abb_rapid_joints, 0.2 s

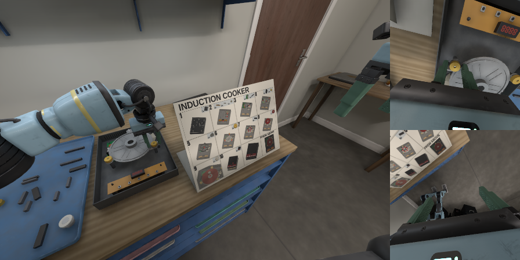R joints 24 128 17 103 130 -92 21, 402 -420 1155, 0 0 -100, 0 -100 0, 110. L joints 117 21 -86 77 -92 93 76, 586 107 928, 0 0 -100, -36 93 0, 32. Torso joints 393. Base. Camera 203 -11 1306, 75 -10 -65, -13 -99 0
T_ROB_R: MoveAbsJ [24.4,128.0,17.4,103.3,129.7,-91.8,21.2], vmax, fine, tool0;
T_ROB_R: g_MoveTo 110.0;
T_ROB_L: MoveAbsJ [116.8,20.9,-86.3,76.5,-91.7,93.1,76.4], vmax, fine, tool0;
T_ROB_L: g_MoveTo 32.3;
Set_torso [393.5];
Set_base [0.0,0.0,0.0];

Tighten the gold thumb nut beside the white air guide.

T_ROB_L: MoveAbsJ [116.5,20.9,-85.8,76.5,-92.1,93.4,103.4], vmax, fine, tool0;
